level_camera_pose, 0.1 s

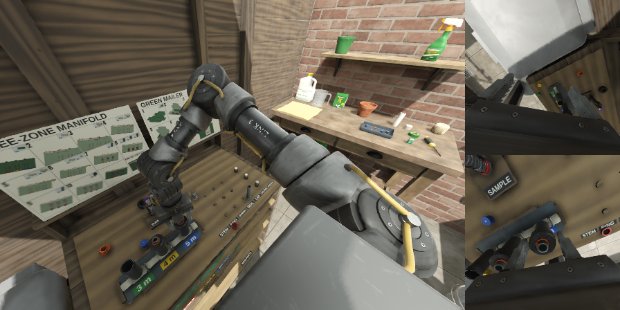R -193 563 289, 0 100 0, 86 0 51, 57. L -522 346 -21, 0 100 0, -7 0 100, 110. Base. Camera 692, 0 64 77, 100 0 0
R452641322500600500586500551057 L370587245500600500493500600110 B500500500

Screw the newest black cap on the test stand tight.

R452641322500600500586500551037
